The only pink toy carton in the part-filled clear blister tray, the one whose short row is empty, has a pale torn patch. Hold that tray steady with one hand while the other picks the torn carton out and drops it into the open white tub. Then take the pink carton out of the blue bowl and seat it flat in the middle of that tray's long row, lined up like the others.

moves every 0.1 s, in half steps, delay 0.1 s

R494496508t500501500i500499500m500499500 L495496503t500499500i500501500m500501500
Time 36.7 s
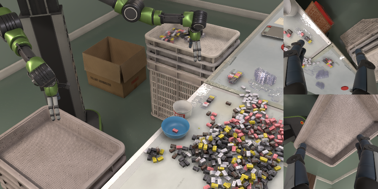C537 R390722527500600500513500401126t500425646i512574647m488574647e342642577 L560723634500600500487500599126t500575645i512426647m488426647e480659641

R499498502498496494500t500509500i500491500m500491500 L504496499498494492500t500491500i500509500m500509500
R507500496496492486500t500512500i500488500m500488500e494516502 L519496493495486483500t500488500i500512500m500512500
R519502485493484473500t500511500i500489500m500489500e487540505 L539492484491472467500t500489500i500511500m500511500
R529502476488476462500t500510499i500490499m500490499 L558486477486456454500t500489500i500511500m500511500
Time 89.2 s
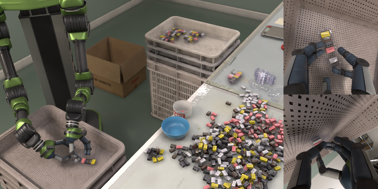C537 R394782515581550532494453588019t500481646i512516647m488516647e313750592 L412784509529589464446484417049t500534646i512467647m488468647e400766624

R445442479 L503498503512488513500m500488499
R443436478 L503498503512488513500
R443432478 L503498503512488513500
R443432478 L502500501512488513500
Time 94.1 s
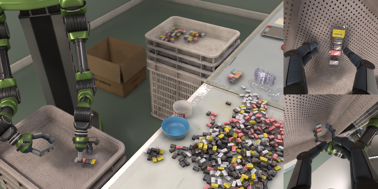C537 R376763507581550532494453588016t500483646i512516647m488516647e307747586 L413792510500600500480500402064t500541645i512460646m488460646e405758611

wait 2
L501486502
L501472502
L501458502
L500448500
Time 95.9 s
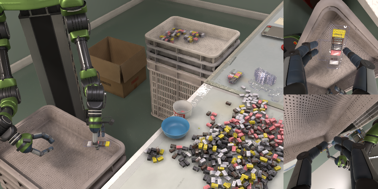C537 R376763507581550532494453588016t500483646i512516647m488516647e307747586 L439763511499600500494500400064t500541645i512460646m488460647e419748602

L633486511499478498500
L634486513499478498500
L632486515499478498500
L630488522500478500500
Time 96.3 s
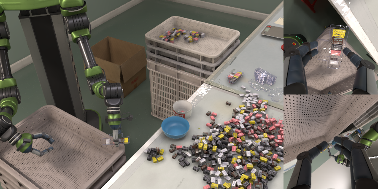C537 R376763507581550532494453588016t500483646i512516647m488516647e307747586 L461762513499600500506500400064t500541645i512460646m488460647e429743601

L628488531499478498500
L626488540500478500500
L624490548499476498500
L622490555499474498500
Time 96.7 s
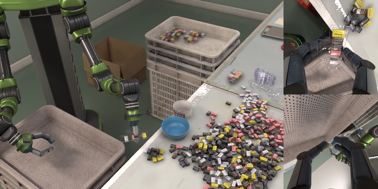C537 R376763507581550532494453588016t500483646i512516647m488516647e307747586 L481760518499600500518500402064t500541645i512460646m488460647e438739603

L618492564499474498500
L613492570499474498500
L609494577500476500500
L606494580500476500500
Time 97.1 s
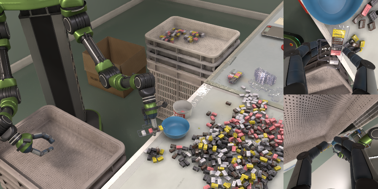C537 R376763507581550532494453588016t500483646i512516647m488516647e307747586 L501759527500600500532500405064t500541645i512460646m488460647e446737607

L604494582500476500500
L604494582501476498500
L605494584501474498500
L603494585501474498500
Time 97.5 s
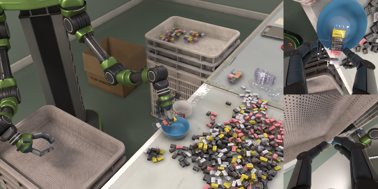C537 R376763507581550532494453588016t500483646i512516647m488516647e307747586 L518759540500600500545500411064t500541645i512460646m488460647e454736613

L601494587500474500500
L601494587500476500500
L600494590500476500500
L598496590499476498500
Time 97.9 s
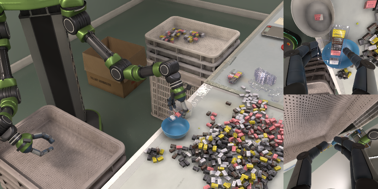C537 R376763507581550532494453588016t500483646i512516647m488516647e307747586 L534758554499600500557501418064t500541645i512460646m488460647e462733618

L594496593499476498500
L595496595499478498500
L593496596500478500500
L592496598500478500500
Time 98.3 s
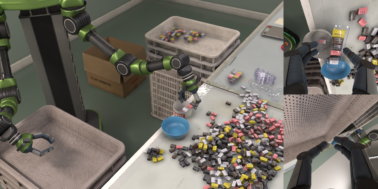C537 R376763507581550532494453588016t500483646i512516647m488516647e307747586 L550758569499600500567500426064t500541645i512460646m488460647e469728625

L591496596499476498500
L589498597501476498500
L581504589501478498500
L570512579499480498500
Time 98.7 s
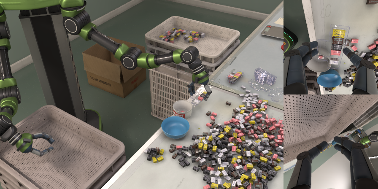C537 R376763507581550532494453588016t500483646i512516647m488516647e307747586 L565758584499600500576501435064t500541645i512460646m488460647e476721631

L552528559499486498500
L533544541
L519558524
L507564513
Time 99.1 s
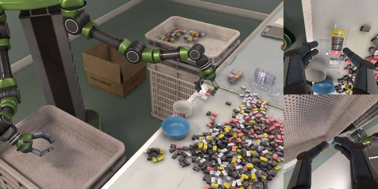C537 R376763507581550532494453588016t500483646i512516647m488516647e307747586 L574764593500600500581500441064t500541645i512460646m488460647e479717635

L502560508
L500550506
L497532505
hold
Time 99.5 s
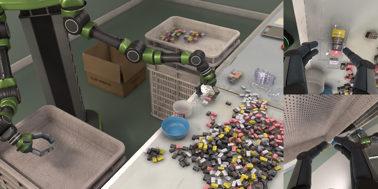C537 R376763507580550532494453588016t500483646i512516647m488516647e307747586 L575773594500600500581500441064t500541645i512460646m488460647e480718635

hold
hold
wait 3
L497494503
hold
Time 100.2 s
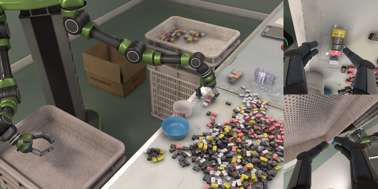C537 R376763507580550532494453588016t500483646i512516647m488516647e307747586 L575775594500600500581500441064t500541645i512460646m488460647e479718635

hold
hold
L496500501
L496504501
L496508499
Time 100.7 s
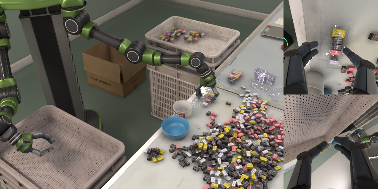C537 R376763507580550532494453588016t500483646i512516647m488516647e307747586 L575775594500600500581500441064t500541645i512460646m488460647e479718635

L496508499
L496508499
L496508501
hold
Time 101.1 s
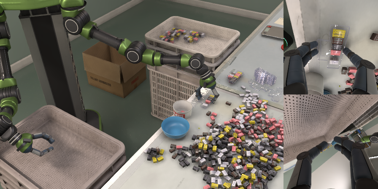C537 R376763507580550532494453588016t500483646i512516647m488516647e307747586 L575777594500600500581500441064t500541645i512460646m488460647e479718635

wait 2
Lt500495500i500504500m500505499
Lt500498500i500501500m500502500
Lt500501500i500499500m500499500
Lt500502500i500498500m500498500
Lt500503500i500497500m500496500
Lt500504500i500495500m500495500
Lt500506500i500494500m500493500
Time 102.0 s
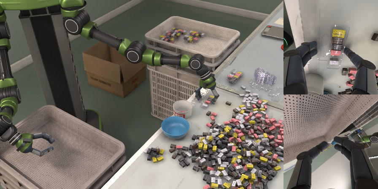C537 R376763507580550532494453588016t500483646i512516647m488516647e307747586 L575777594500600500581500441069t500544645i512457646m488457646e479718635

Lm500493500
hold
Li500499500m500498500
Lm500501500
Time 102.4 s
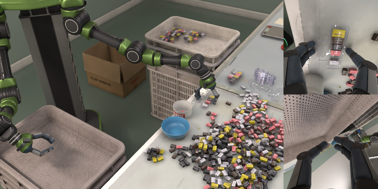C537 R376763507580550532494453588016t500483646i512516647m488516647e307747586 L575777594500600500581500441080t500549645i512452646m488451646e479718635

hold
L496494501
L496480501
L495462503
L493448506
L489440513
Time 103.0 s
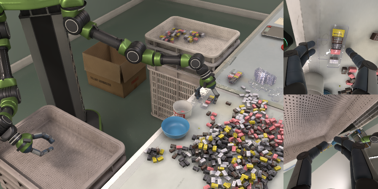C537 R376763507580550532494453588016t500483646i512516647m488516647e307747586 L575774594500600500581500441080t500549645i512452646m488451646e479719635

L481430523
L470422537
L463416547
L460410552
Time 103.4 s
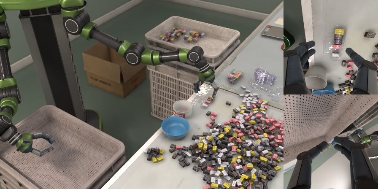C537 R376763507580550532494453588016t500483646i512516647m488516647e307747586 L572763598501600500581500441080t500549645i512452646m488452647e477725638

L458412552
L461416547
L467430540
L475446531
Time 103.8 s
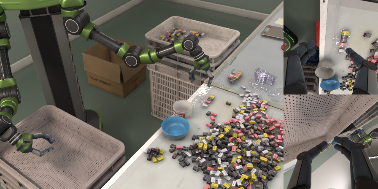C537 R376763507580550532494453588016t500483646i512516647m488516647e307747586 L566750605501600500581499441080t500549645i512452646m488452647e476729641

L485466521
L490482511501500502500
hold
hold
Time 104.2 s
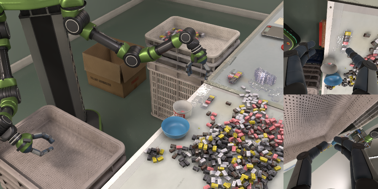C537 R376763507580550532494453588016t500483646i512516647m488516647e307747586 L563745608500600500581500441080t500549645i512452646m488452647e476729642

hold
hold
hold
hold
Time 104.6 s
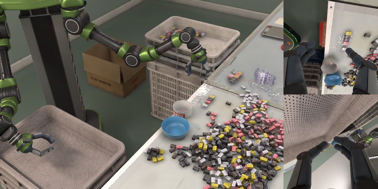C537 R376763507580550532494453588016t500483646i512516647m488516647e307747586 L563745608500600500581500441080t500549645i512452646m488452647e476729642

hold
hold
hold
hold
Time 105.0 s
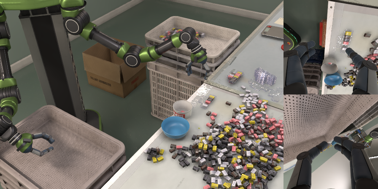C537 R376763507580550532494453588016t500483646i512516647m488516647e307747586 L563745608500600500581500441080t500549645i512452646m488452647e476729642

done
